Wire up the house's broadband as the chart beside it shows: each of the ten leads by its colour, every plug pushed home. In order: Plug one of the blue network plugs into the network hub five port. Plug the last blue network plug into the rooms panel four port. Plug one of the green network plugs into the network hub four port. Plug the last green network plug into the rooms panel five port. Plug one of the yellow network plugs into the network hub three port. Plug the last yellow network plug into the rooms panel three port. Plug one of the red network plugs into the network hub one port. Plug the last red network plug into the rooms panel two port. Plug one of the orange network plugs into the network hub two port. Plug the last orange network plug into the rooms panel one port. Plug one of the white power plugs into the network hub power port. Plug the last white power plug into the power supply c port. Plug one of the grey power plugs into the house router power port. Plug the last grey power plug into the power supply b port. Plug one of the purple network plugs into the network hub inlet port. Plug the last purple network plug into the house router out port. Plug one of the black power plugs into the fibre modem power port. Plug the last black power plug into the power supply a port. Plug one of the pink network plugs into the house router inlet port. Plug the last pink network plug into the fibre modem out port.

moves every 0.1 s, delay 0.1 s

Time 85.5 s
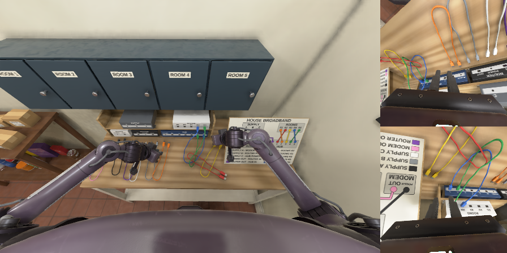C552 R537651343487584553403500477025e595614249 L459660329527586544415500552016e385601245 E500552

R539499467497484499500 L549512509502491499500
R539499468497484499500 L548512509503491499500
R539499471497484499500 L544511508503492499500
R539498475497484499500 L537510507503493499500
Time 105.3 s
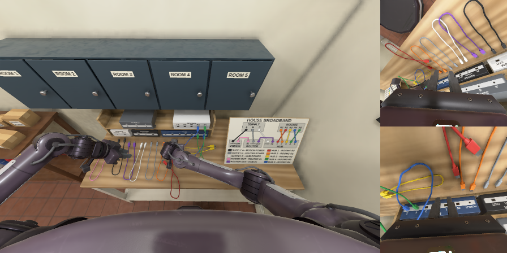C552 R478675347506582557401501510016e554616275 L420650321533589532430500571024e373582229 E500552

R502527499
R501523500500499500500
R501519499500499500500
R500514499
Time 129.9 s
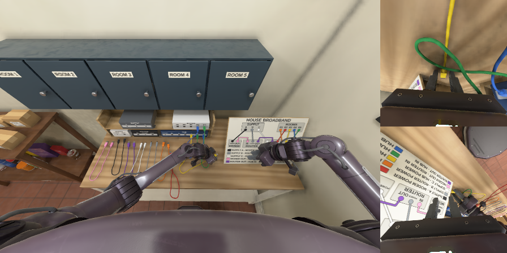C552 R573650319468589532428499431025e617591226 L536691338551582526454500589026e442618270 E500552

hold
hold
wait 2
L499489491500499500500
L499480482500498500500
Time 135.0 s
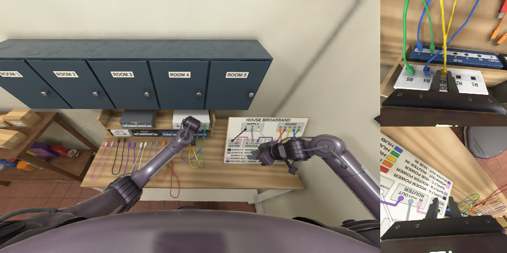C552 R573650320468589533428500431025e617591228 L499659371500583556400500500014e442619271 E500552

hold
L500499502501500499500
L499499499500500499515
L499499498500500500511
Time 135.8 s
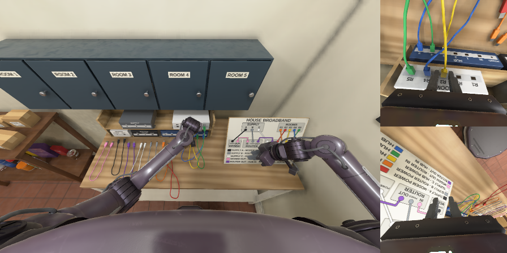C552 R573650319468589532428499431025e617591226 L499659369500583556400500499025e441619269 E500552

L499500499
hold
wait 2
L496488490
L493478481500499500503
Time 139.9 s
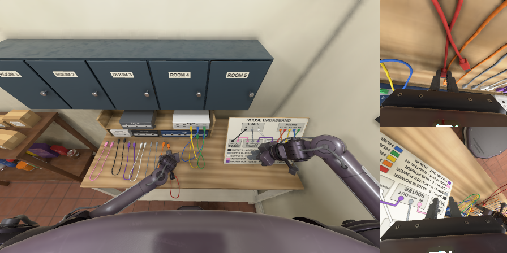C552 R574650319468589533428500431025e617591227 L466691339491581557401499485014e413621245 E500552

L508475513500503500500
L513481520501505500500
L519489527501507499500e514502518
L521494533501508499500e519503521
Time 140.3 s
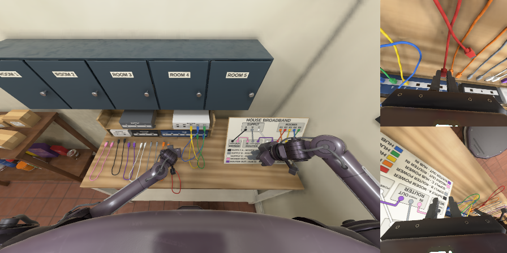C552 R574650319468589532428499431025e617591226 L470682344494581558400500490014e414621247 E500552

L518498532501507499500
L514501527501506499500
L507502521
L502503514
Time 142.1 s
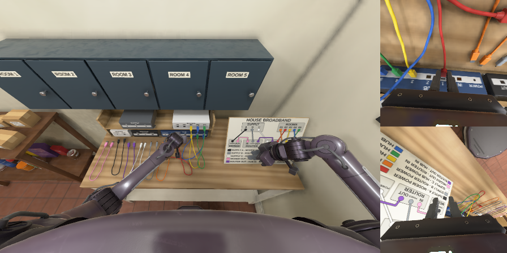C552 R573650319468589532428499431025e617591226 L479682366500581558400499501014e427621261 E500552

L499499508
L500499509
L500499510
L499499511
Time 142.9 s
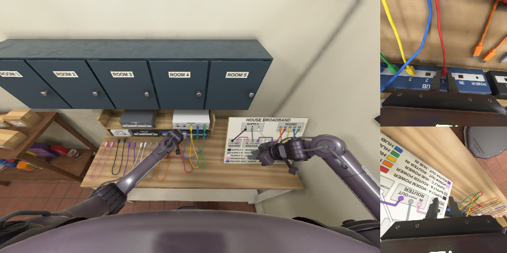C552 R573650320468589533428500431025e617591228 L479682371500582557400499501014e430621265 E500552

L499499506
hold
hold
hold
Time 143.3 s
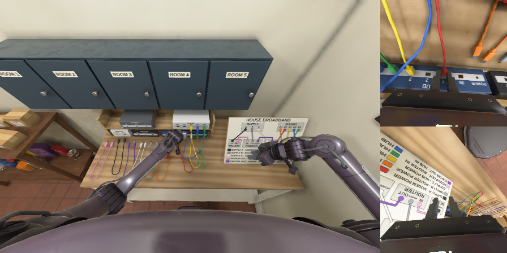C552 R574650320468589533428500431025e617591227 L479682370500582557400499501014e430621265 E500552

L500499502501500500500
L500499499500500500515
L500499498500501500511
hold
L500499498501500500500
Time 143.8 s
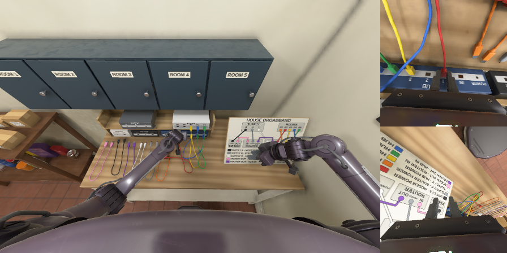C552 R574650319468589532428499431025e617591226 L479682369499583556400499501018e429621263 E500552

L499499498
hold
hold
hold
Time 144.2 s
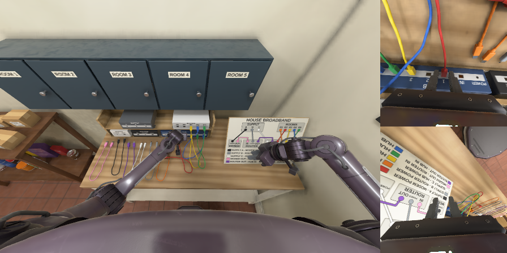C552 R573650319468589532428499431025e617591226 L479682369499582557400499501025e429621263 E500552

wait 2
R477504496501495500503 L496488491500501500500
R455509494501491501500 L492477482499503500500
R447510493501490501500 L483475476499506500500
R447510494501489501500 L476477475499509500500
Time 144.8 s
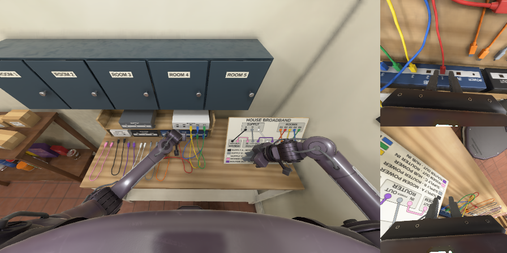C552 R561653318465588530434499425028e614595230 L476675364501583556400499504025e423622257 E500552

R448511497502489502500 L469480473498512500500
R449511500502490502500 L464483472497514500500e491504463
R449510502501490502500 L460484471497515500500
R448510505501489502500 L458484471497515500500
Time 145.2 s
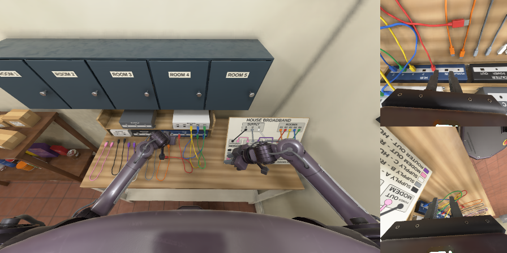C552 R539658317458587526447500415028e607605239 L463667353511584553403499523025e419624241 E500552

R448511506501489502500e468525527 L458485471497515501500
R449511506501490501500e467522526 L459485470497515501500e507502494
R450510506501490501500e467517526 L459485469497515501500e486495503
R450510507501489502500 L458485469497516501500e459485504
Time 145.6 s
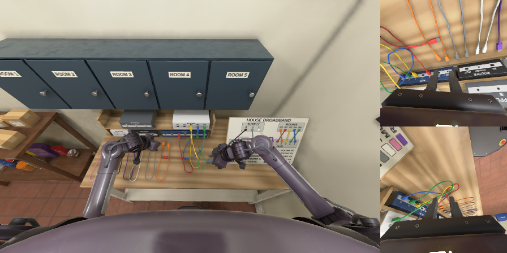C552 R519663320453586520460499408028e596613247 L447661342520586547409499541025e422625235 E500552

R449511507501489502500 L458485469496516501500e439474500
R449511507501490502500 L459485469496515501500e433464494
R451510510501490502500 L463485472497514501500e442462490
R453509512501490502500 L470487476497512500500e457465490
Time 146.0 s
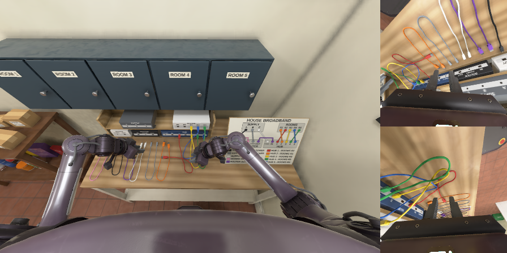C552 R497668323448584513476500403028e582618258 L430654329528588538421499561025e400615233 E500552

R454509515501491502500 L479490483498508500500e470471493
R456510517500491502500 L488494489499505500500e479478495
R460509516500492501500 L495497494e489488499
R467506514501493501500 L499498498500501500500
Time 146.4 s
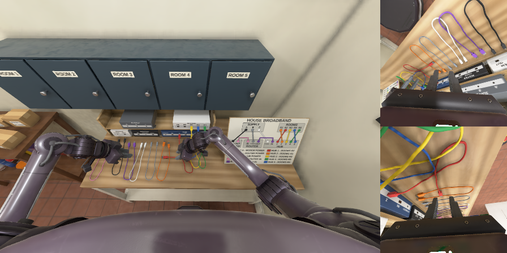C552 R476673330444583505491500400028e566617271 L420650322533589532430500571025e386602229 E500552

R477504509501495501500
R486502505501497501500 L501499498
R494500502 L501499498
hold
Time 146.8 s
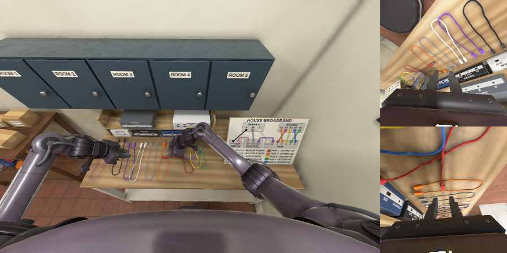C552 R465675335443582501499500400028e555613279 L419650321533589532430500572025e385601228 E500552

hold
hold
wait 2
L502499499
R502499499
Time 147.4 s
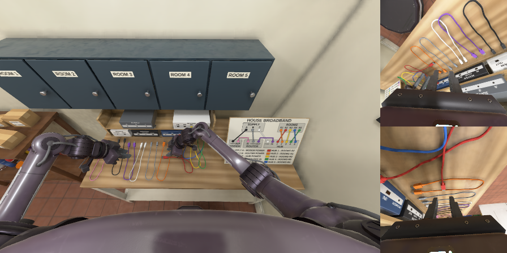C552 R465675335443582501499500400028e555613279 L419650321533589532430500572025e385601228 E500552

hold
hold
hold
R495512499 L501499498
R489524499499499501500
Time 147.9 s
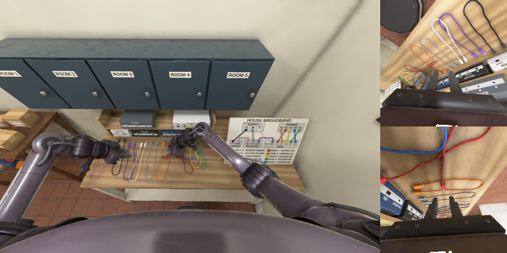C552 R465675335443582501499500400028e555613279 L420650321533589532430500572025e385601228 E500552

R489526498
R492522499
R496519499
R499515499
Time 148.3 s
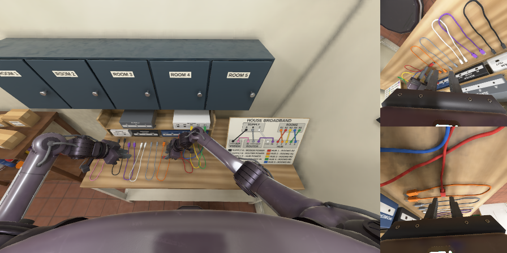C552 R460686335442582499500499400028e549612280 L420650321533589532430500572025e385601228 E500552

R500511498
R501506499
hold
R501500499
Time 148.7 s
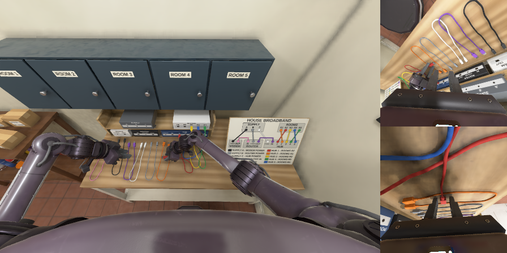C552 R460691335442582500500499400028e546611280 L420650321533589532430500572025e385601228 E500552

R501499499500500500472
hold
hold
hold
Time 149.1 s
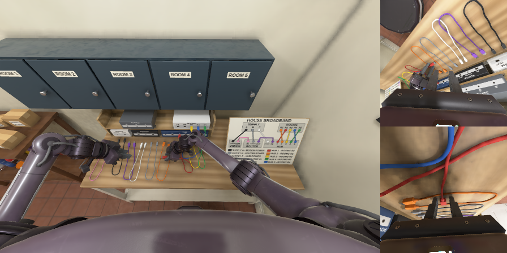C552 R460691335442582500500499400028e546611280 L420650321533589532430500572025e385601228 E500552

hold
hold
hold
hold
R502485499500501500500
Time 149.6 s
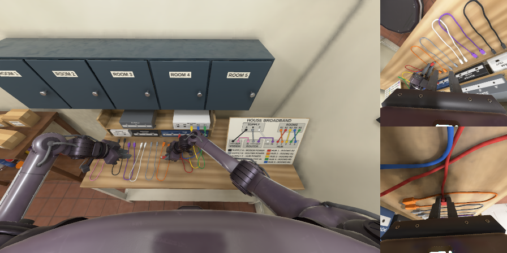C552 R460691335442582500500499400014e546611280 L420650321533589532430500572025e385601228 E500552

R503472500500503500500
R504469502500506500500
R506472504500509501500
R508474506501513501500
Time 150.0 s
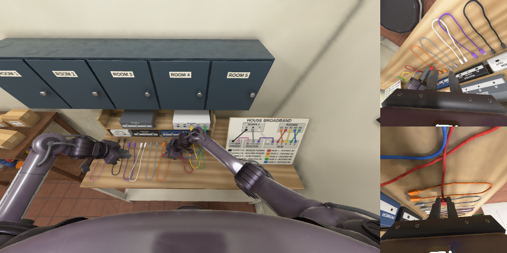C552 R460682336443582502495499400014e551613279 L420650321533589532430500572025e385601228 E500552

R510477507501516501500
R511479508500518502500
R512481508500519502500
R512484508501519501500
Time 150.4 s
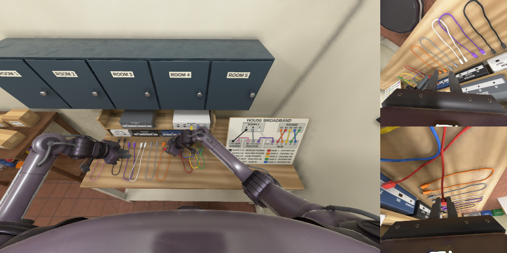C552 R464672339443581516472500404014e557617272 L420650321533589532430500572025e385601228 E500552

R511486508501518501500
R512488509501518501500
R513490508501518501500
R513491508502518501500
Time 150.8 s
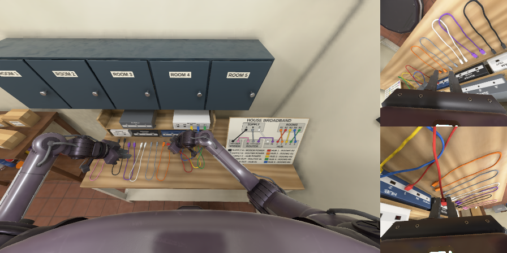C552 R469666343449580532446500416014e561620266 L420650321533589532430500572025e385601228 E500552

R513491508502519501500
R512490507501519501500
R513490507501518500500
R513491507501518500500
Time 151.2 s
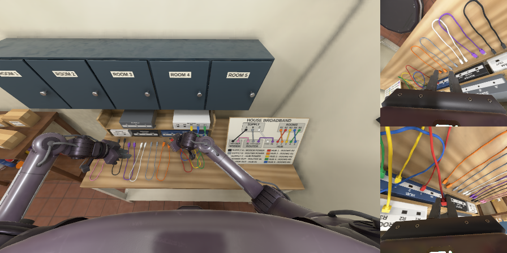C552 R475662348461578548423500437014e564622262 L420650321533589532430500572025e385601228 E500552

R513491507501518501500
R513492507502518501500
R514495507502518500500
R514498507501519500500
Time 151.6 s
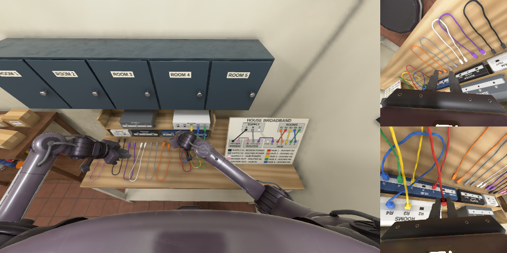C552 R480659351473577557410500457014e566621263 L420650321533589532430500572025e385601228 E500552

R514499507501519501500
R514501507502518500500
R514502507502517500500
R511502509501514500500
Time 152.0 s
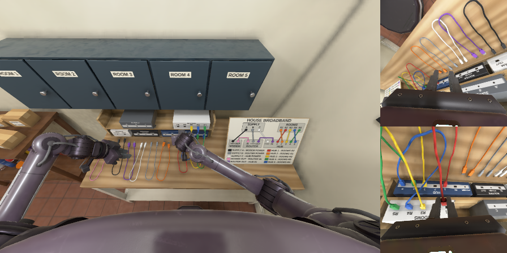C552 R486659354490576564401500484014e567618269 L420650321533589532430500572025e385601228 E500552

R508502511500510500500
R505501512500506500500 L501499499
R503501511501503500500
R502500508
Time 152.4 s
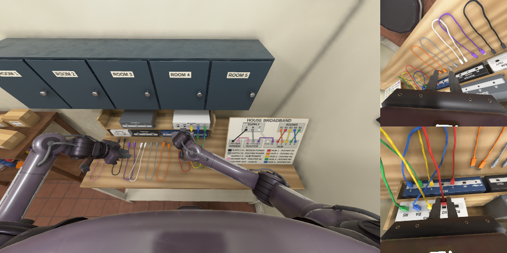C552 R489660359500576566400500500014e564616273 L420650321533589532430500572025e385601228 E500552

R501500505
hold
R501499500
hold
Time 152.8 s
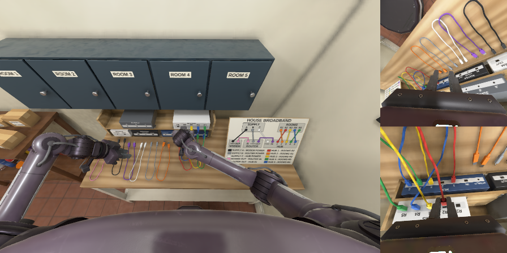C552 R489660362501575566400500501014e563616274 L420650321533589532430500572025e385601228 E500552

hold
hold
hold
R501498497498500500500
R501497497497500501500
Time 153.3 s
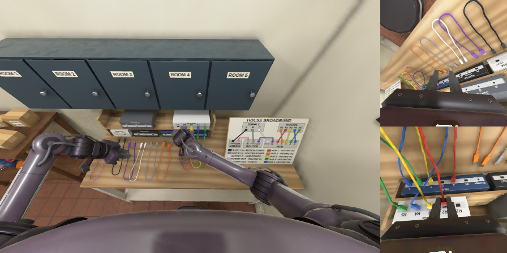C552 R490660362501575566400501501014e563616274 L420650321533589532430500572025e385601228 E500552

R500497502
R500499508499500500500
R501499511
R501499509
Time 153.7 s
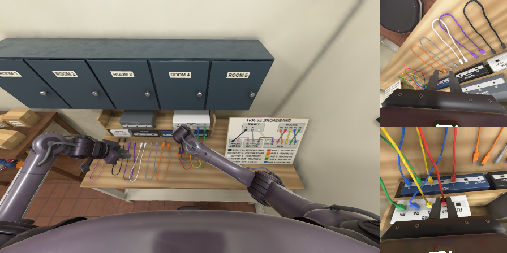C552 R489660364501577564400500501014e561616274 L420650321533589532430500572025e385601228 E500552

R501499508
R501499509
R501499510
R501499510
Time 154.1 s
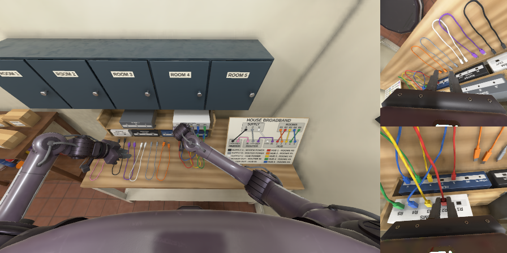C552 R489660367501578563400500501014e559616275 L420650321533589532430500572025e385601229 E500552

hold
hold
R501499505
R501499504
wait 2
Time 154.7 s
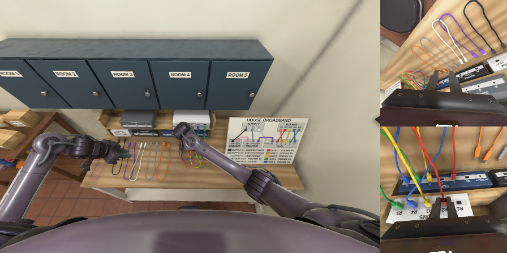C552 R489660368501578563400501501014e558616275 L420650322533589532430500572025e385601229 E500552

hold
R501499501
R501499499500501500514
R501499498500501500511
R501500498500500500500
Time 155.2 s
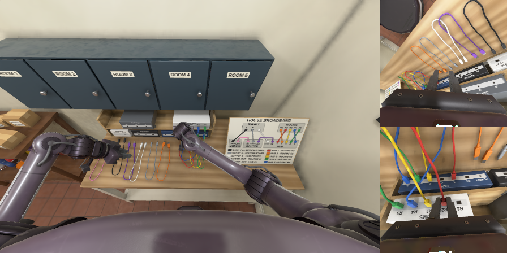C552 R489660367502578562400501502014e558616275 L420650321533589532430500572025e385601228 E500552

hold
hold
hold
hold
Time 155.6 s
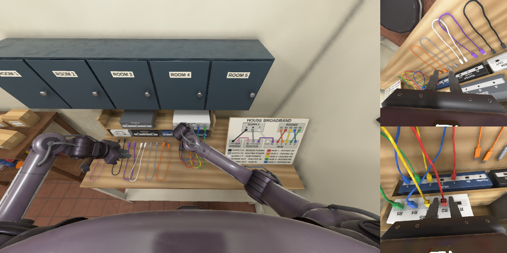C552 R490660367502578563400501502025e558616275 L420650321533589532430500572025e385601228 E500552

hold
R498488492501499500500
R494478484501499500503
R486481481503498501500
R478492482504496501500
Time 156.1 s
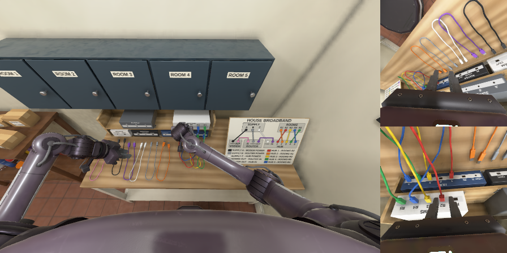C552 R487654362501577564400500501025e560616275 L420650321533589532430500572025e385601228 E500552

R472505483505495500500
R467516484506494500500
R467526485506494501500e486496506
R470532486505494501500
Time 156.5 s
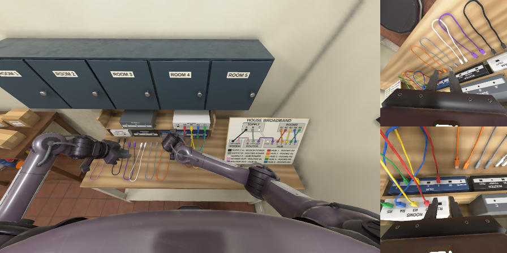C552 R474658355495572569400500493028e558614277 L420650321533589532430500572025e385601228 E500552

R477532488504495501500
R482529490503497501500
R488521493502498501500
R493513495502498500500
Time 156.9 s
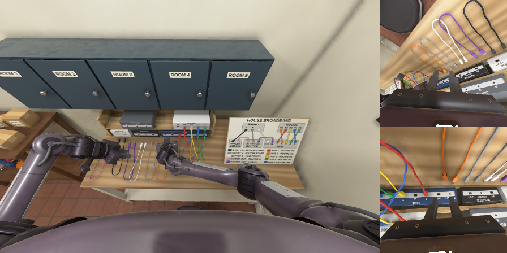C552 R464673351490567573401500487028e549614277 L420650321533589532430500572025e385601228 E500552

R498506497
hold
hold
R501499500
hold
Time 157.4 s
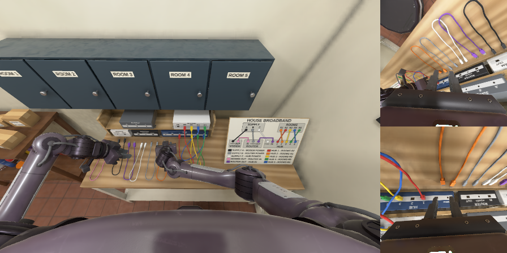C552 R463675351489567574401500485028e548614277 L420650321533589532430500572025e385601228 E500552

R500501500
R500512504500500501500
R499523509
R499526510
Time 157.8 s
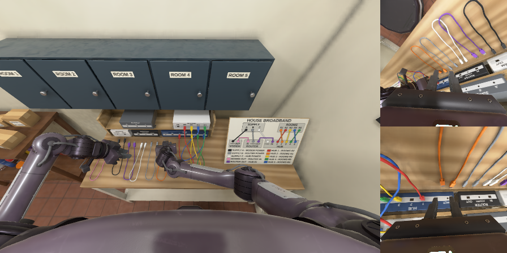C552 R463679353489567574401500486028e545614276 L420650321533589532430500572025e385601228 E500552

R500523508499499500500
R501520504
R501515501
R500510499e491497501
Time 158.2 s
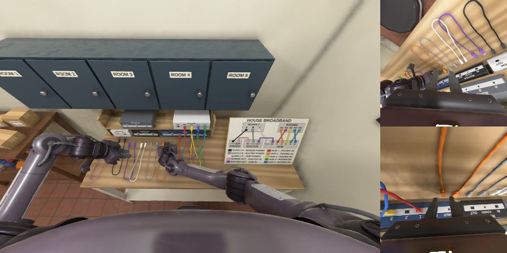C552 R462689356489567573401500485028e539614274 L420650321533589532430500572025e385601228 E500552

R501506499e494496504
Re496497503
R501500499
hold
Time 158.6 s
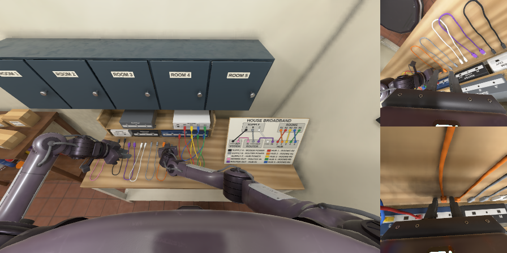C552 R462691356489567573401500485028e538613275 L420650321533589532430500572025e385601228 E500552

R501499499500500500472
hold
hold
hold
hold
